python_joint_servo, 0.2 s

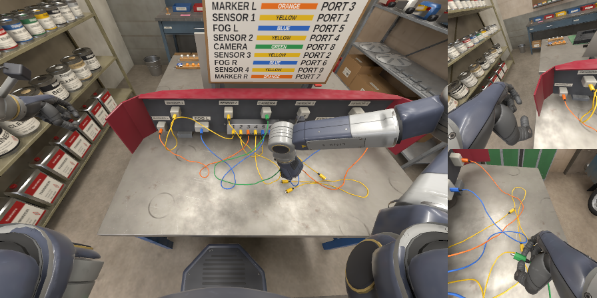R joints 37 104 -118 110 -99 79 23, 436 -226 913, 47 12 -87, -47 -80 -36, 2, tips 19 34 106, 18 58 107, 7 45 62, -10 43 56, -22 42 51. L joints 84 73 -53 97 -109 85 -142, 473 447 1103, 19 -33 -93, -87 -50 0, 15, tips 18 -26 106, 17 -69 107, 6 -44 74, -10 -41 66, -22 -40 59. Torso joints 582. Base. Head 0 52. Camera 108 2 1436, 61 0 -79, 0 -100 0
right.servo_j([0.650, 1.815, -2.051, 1.914, -1.721, 1.386, 0.401])
right.gripper.move(0.002)
right.move_thumb(0.019, 0.034, 0.106)
right.move_index(0.018, 0.058, 0.107)
right.move_middle(0.007, 0.045, 0.062)
right.move_ring(-0.010, 0.043, 0.056)
right.move_little(-0.022, 0.042, 0.051)
left.servo_j([1.473, 1.276, -0.922, 1.694, -1.908, 1.488, -2.479])
left.gripper.move(0.015)
left.move_thumb(0.018, -0.026, 0.106)
left.move_index(0.017, -0.069, 0.107)
left.move_middle(0.006, -0.044, 0.074)
left.move_ring(-0.010, -0.041, 0.066)
left.move_little(-0.022, -0.040, 0.059)
torso.move(0.582)
base.move(0.000, 0.000, 0.000)
head.move(-0.002, 0.908)

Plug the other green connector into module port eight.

right.servo_j([0.861, 1.737, -1.998, 1.831, -1.849, 1.226, -0.025])
right.gripper.move(0.000)
right.move_thumb(0.021, 0.053, 0.095)
right.move_index(0.022, 0.040, 0.095)
right.move_middle(0.007, 0.045, 0.063)
right.move_little(-0.021, 0.042, 0.052)
left.servo_j([1.470, 1.284, -0.918, 1.690, -1.903, 1.492, -2.477])
left.move_index(0.017, -0.069, 0.108)
left.move_little(-0.021, -0.040, 0.059)
torso.move(0.579)
head.move(-0.005, 0.907)
